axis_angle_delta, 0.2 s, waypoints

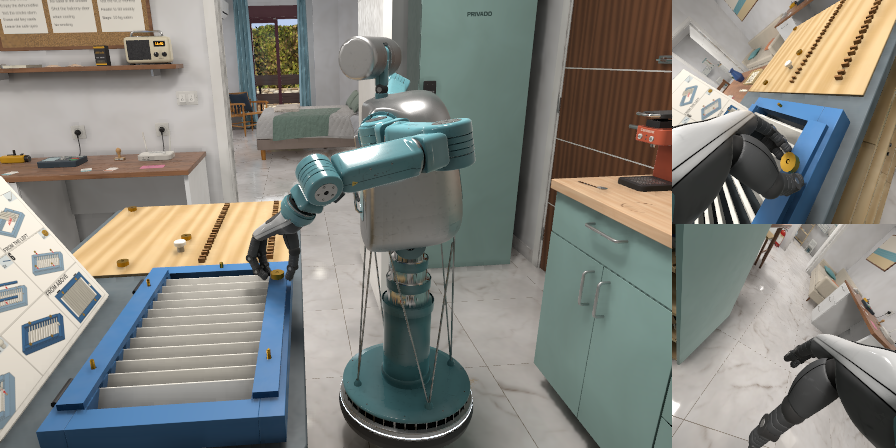R 261 -394 795, -8 0 -100, 100 0 -8, 96, tips 15 -12 123, 21 106 124, 4 106 125. L 261 623 947, -1 0 -100, -97 22 1, 33, tips 15 -23 124, 21 -71 125, 4 -70 125. Base. Camera 20 1445 1340, 14 -93 -33, -99 -14 -2

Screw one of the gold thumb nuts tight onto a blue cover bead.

right position: 0.0 0.0 0.0; rotation: -0.22 0.97 -0.09 0.2
left position: 0.0 -0.1 0.1; rotation: 0.01 -0.02 1.00 37.2; gripper: 3.3; thumb: 0.0 -0.1 0.0; index: 0.0 0.0 0.0; middle: 0.0 0.1 0.0
base: 0.0 0.1 0.0
